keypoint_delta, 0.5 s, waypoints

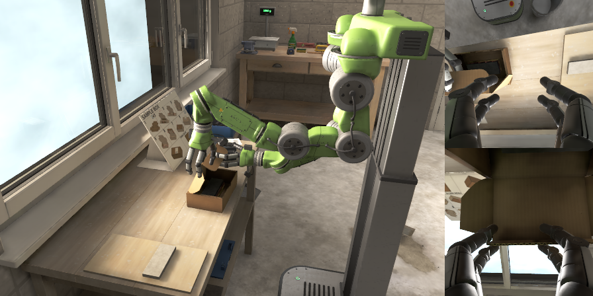R -10 647 1316, -96 0 29, -29 0 -96, 69, tips 19 -42 147, 18 43 147, -18 42 146, -18 -44 146. L -73 594 1105, -6 99 11, -42 7 -91, 70, tips 18 43 146, 18 -43 147, -18 -43 146, -18 43 146. Base. Camera 822, 0 43 90, 100 0 0

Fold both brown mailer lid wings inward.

R520401506530617494528617486t500501500i500500500m500504501r500501500 L495502501505500505500500497t500499500i500500500m500500500r500500500 B500500500
